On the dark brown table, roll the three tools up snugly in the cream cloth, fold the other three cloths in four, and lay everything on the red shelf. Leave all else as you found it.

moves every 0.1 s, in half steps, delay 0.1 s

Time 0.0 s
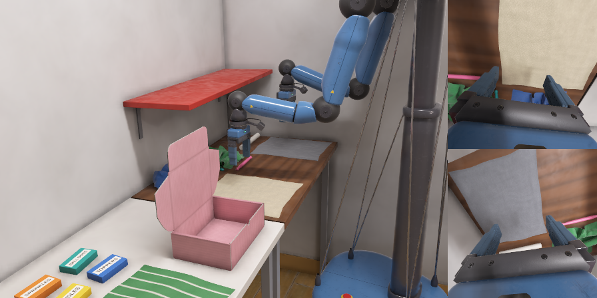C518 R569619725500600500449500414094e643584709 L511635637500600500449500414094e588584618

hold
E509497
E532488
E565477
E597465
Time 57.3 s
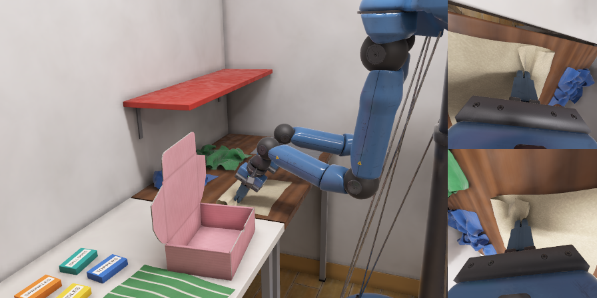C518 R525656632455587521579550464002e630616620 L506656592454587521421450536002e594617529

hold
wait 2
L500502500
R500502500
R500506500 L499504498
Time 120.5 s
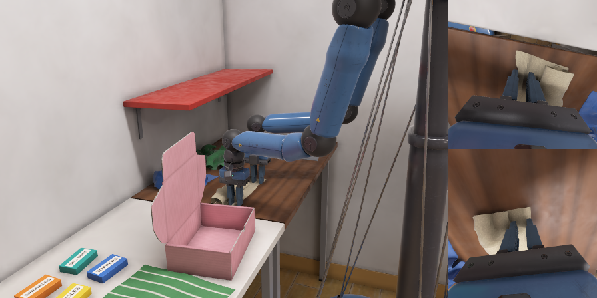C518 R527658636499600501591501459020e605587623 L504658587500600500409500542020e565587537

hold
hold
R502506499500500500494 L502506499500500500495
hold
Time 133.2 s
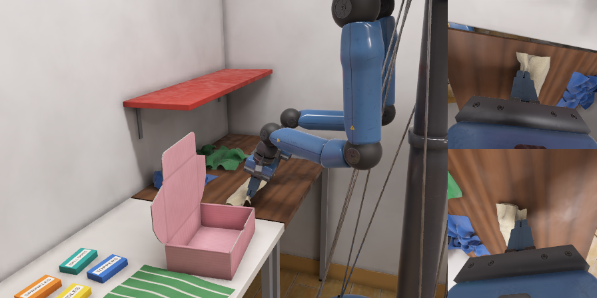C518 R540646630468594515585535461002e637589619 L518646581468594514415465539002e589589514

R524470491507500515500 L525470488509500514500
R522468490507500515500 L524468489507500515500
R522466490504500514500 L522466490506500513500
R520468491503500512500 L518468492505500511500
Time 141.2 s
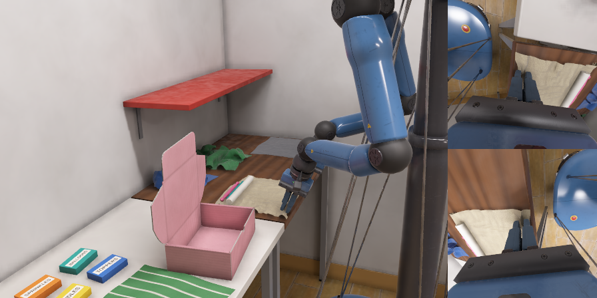C518 R568656617468594515585535461017e662582628 L545656568469594514414466539017e598582489

R498460501498500496500 L496460502499500498500
R477450508497500493500 L479450512497500495500
R447454523496500491500 L450454525496500491500
R423464533496500491504 L424466535495500489504
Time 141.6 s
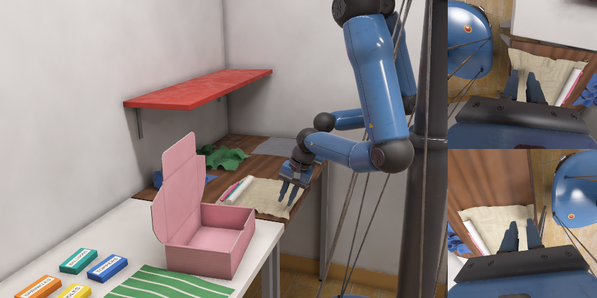C518 R567648618471595513586532460021e661583626 L544648569471595513414468540021e599583491

R416478541495500489500 L414480538493500490500
R416490543495500489500 L416490537491500491500
R423498542495500489500 L418498533490500489500
R429502542496500486500 L421502530489498490500
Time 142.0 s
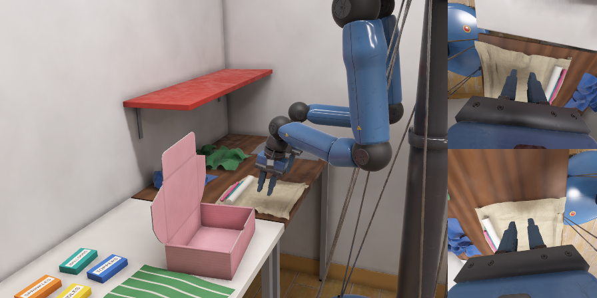C518 R549643626479597509588523459025e642589619 L527643577479597509412477541025e591589511

R430504543496500486500 L424506526488498492500
R430508543495500489500 L424508526488500492500
R432510544495500489500 L421510525490498492500
R434512544494500487500 L423512524489498490500
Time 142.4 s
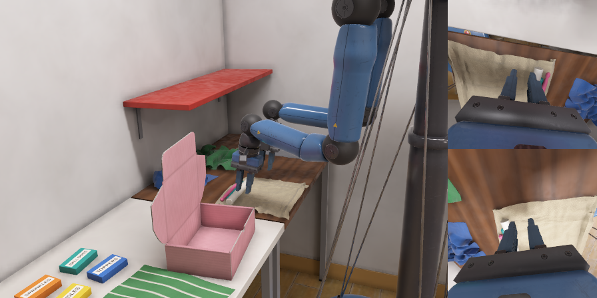C518 R531644637489599505590512459025e614588622 L507644584487599499410488542025e571588532

R442518538494500487500 L432518520489500490500
R455520532495500489500 L446520516491500491500
R471516522497500493500 L463516511495500494500
R484510512498500496500 L478510506497500497500
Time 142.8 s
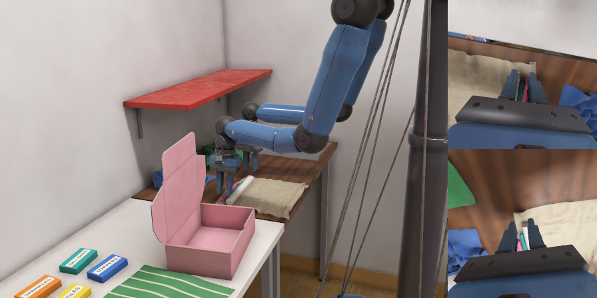C518 R519648645499600500591501459025e597584627 L493649588495600491409499542025e557583543

R495504504
hold
hold
R500498500
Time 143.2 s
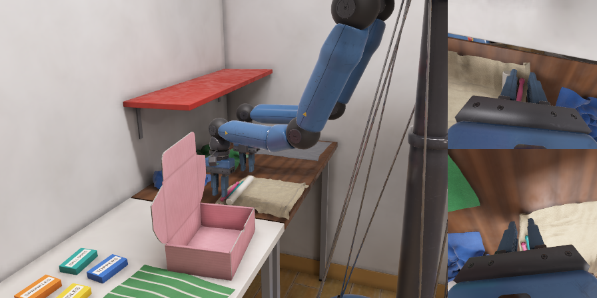C518 R518649646500600500591500459025e596583627 L491649588496599490409500542025e556583544

hold
hold
R492500493 L499500507502500499500
R484500483500500500497 L498500514504500498496
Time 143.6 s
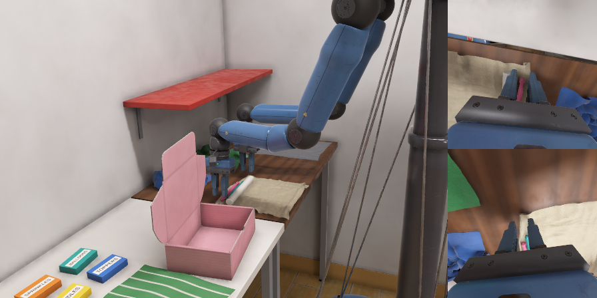C518 R518649646500600500591500459025e596583627 L491649588496599490409500542025e556583544

R471500471499500503500 L496500524506500499500
R462500460 L494500534509500500492
R455498455500500504500 L493500538513500499500
R455500455498500505491 L493500538514500496496
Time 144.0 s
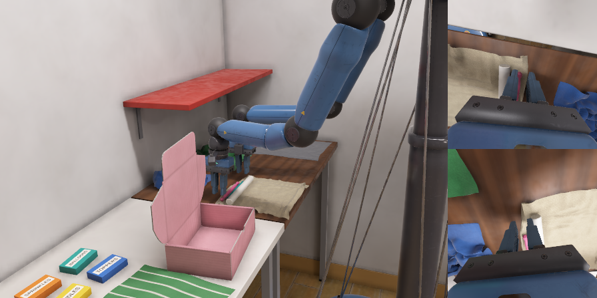C518 R511649639498600500591502458022e589581625 L490650595496600496409498542017e553581546

R461502463498500505500 L495500531512500497500
R470504472497500503500 L498504525510500498500
R475516479 L502516519506500499500
R477526484 L502526514504500500500
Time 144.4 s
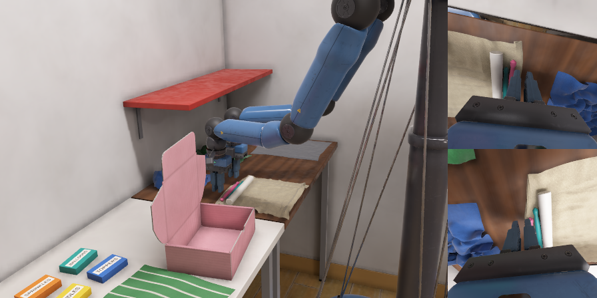C518 R503651631495600498591503458013e583578624 L489651601499600504409497542013e551580548

R484526490498500501500 L502526508
R490518493 L501520506502500499500
R500510496499500503500 L505512502
R508502494 L510504498
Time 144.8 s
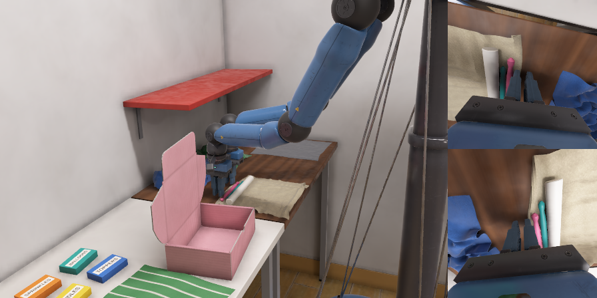C518 R500656629495600497591503458013e579576624 L489656603499600506409497541013e550579549

R516500492 L513498494
R521500493 L516498492
R523500492 L518500492
R520500491 L518500492
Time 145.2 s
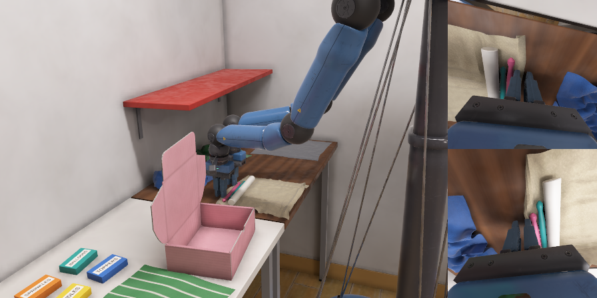C518 R503656628494600497591504458013e583578623 L492656602499600506409496542013e552580548

R520500491 L518500492
R520502491 L516500492
R518502492 L515502491
R518500492499500498504 L515500491500500500504
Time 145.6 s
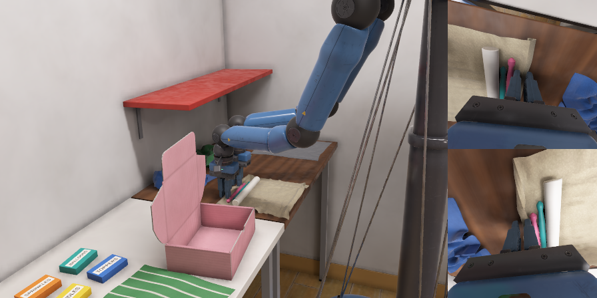C518 R507656626494600497591504458013e588581622 L496656600499600506409496541013e556582545

R512488497503500497500 L508488494496500502500
R505476506505500497508 L499476494493500503508
R506474517505500497500 L490474489491500504500
R513478527505500497509 L488478484491500504500
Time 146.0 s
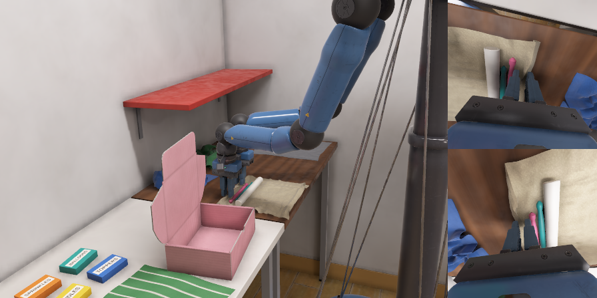C518 R509654625495600499591504458013e591582622 L497654599497600503409496542021e558583544

R524486537 L489484476491500504500
R533492548 L491492471493500503503
R540496552 L493496466493500503500
R540498552 L496496467495500503500
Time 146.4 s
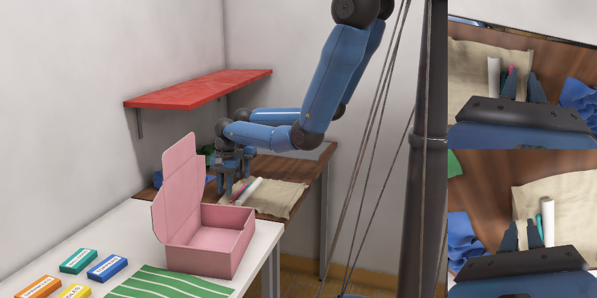C518 R514650634496600501591504459022e595584623 L495650594494600497409496542023e558584543

R532500540 L497498475496500502500
R520500524502500499503 L497500484496500502500
R510500511
R502498504500500500500 L501500497
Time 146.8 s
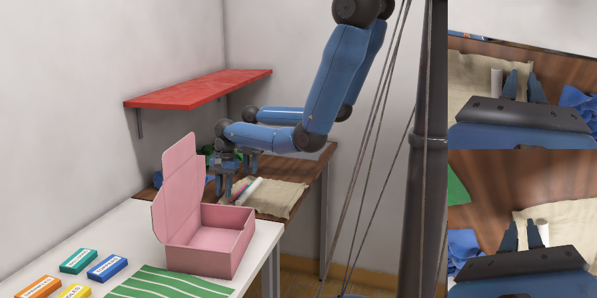C518 R522650643497600502591504459022e601586625 L494650588493600493409496542024e560585541

hold
R500500500
hold
L500500500
hold
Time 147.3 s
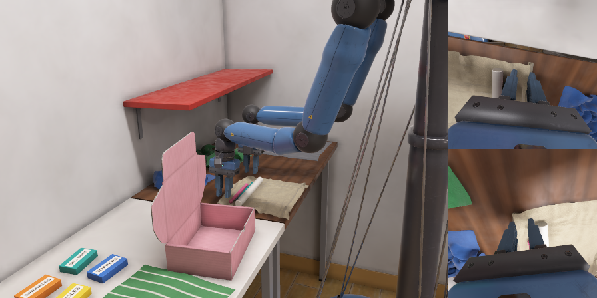C518 R522650643497600501591504459025e601586625 L494650588493600493409496542024e560585541

hold
R502504499 L501504497
R504510498 L505510496502500499500
R506518499501500502500 L508518494503500501500
R508524498 L510524493503500501500
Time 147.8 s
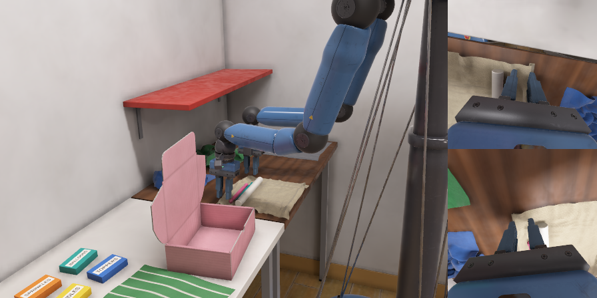C518 R522652643496600502591504459025e602586625 L495652587493600494409496542024e560585540

R506524499501500502500 L506524495503500501500
R503520501 L502520499
R500518500 L500516500
R500514500 L500514500
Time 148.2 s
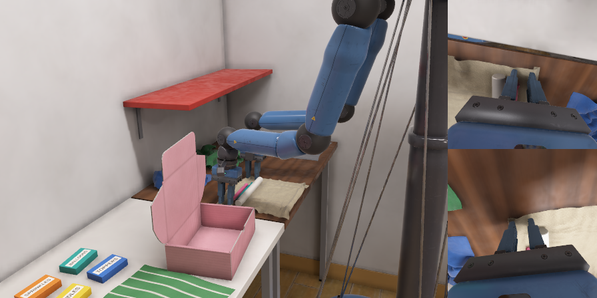C518 R523657643495600502591505459025e603586625 L496657586492600495409495542024e562586539

R500510500 L500510500
R502508499 L500506500
R502508499500500500497
hold
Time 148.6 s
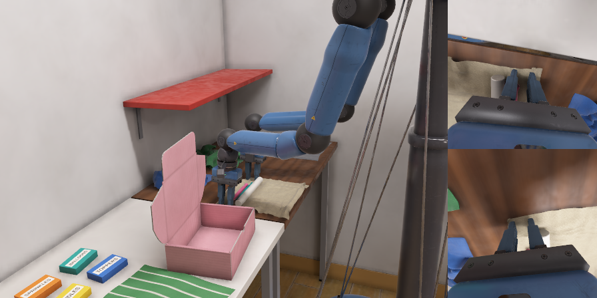C518 R523658643494600502591506459025e603586625 L496658586492600496409495542023e561585539

L500508500
R501508502499500498495 L500508500500500500496
hold
R498506501500500500495 L498508501500500500492
R496506502
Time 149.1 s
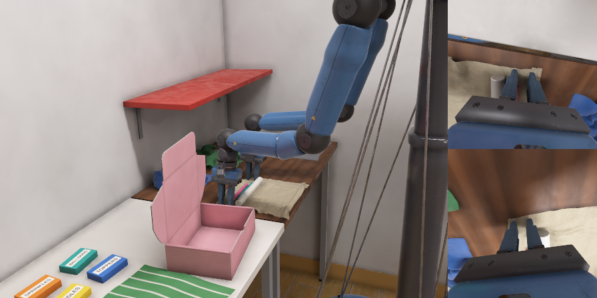C518 R523658643495600502591505459021e602586625 L496658586492600496409495542023e561585539

R496506502500500500496 L496508502500500500490
L496506500501500502496
R497506503500500500494 L494506501499500503493
R495506504500500500494 L494506501498500501494
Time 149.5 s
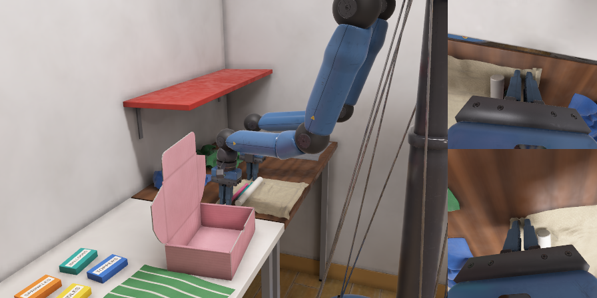C518 R522658643495600502591505459012e602586625 L496658587493600496409495542012e561585539

R496508502 L493506503
R496506502500500500495 L495506503501500502495
hold
hold
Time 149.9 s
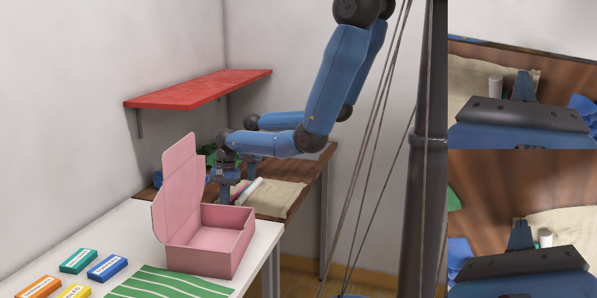C518 R522658643495600503591506459002e601585625 L495658587492600496409495542000e560585540

hold
R499504503 L497504499
R497502503 L497502499
R495496504 L496496500498500501500
R495488504 L495488503
R493482503 L493482503498500501500
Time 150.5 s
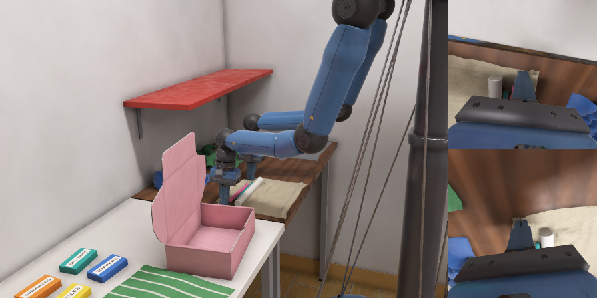C518 R521658644495600502591506459002e601585625 L494658587492600496409495542000e560585540

R493478503 L495478503496500502500
R492478506501500502500 L492478502
R492480506 L490480502499500503500
R490480507501500502500 L488482503498498505500
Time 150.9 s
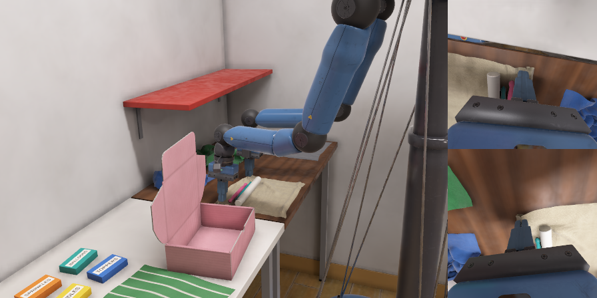C518 R519654645494600503591506459002e600585626 L492653588491599494410494542000e559584541

R488482508502500504500 L489482505
R488484508 L489484505499500503500
R490486507501500502500 L490486502499500503500
R494490505 L494490501499500503500
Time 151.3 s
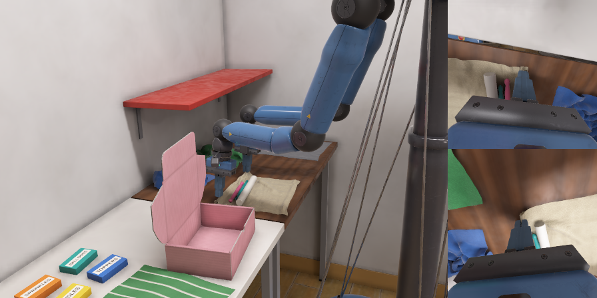C518 R517649646493600503591508459002e598585626 L490649589488599493409492542000e558584542

R497494503501500502500 L496494502
hold
R500498500
hold
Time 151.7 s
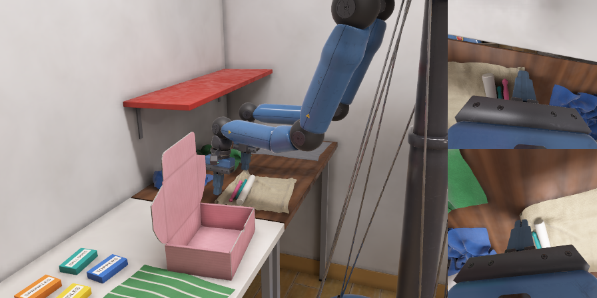C518 R516648647492600504591509459002e599585626 L489648589487599493410491542000e558584542

hold
L507500497502500499510
L515500495503500497515
L526502495505500491500
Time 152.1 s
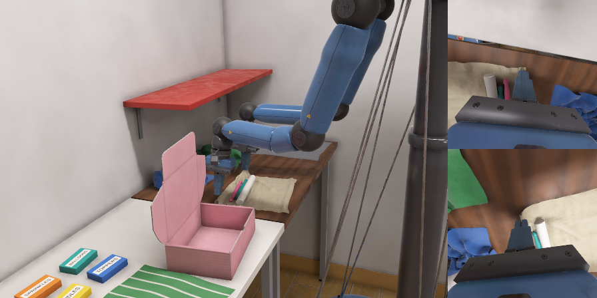C518 R516648647492600504591509459002e598585626 L490648588488599494409492542000e559584541

L533504496508500488527
L532510494507502486500
L528516494507502486500
L516526497505500491500
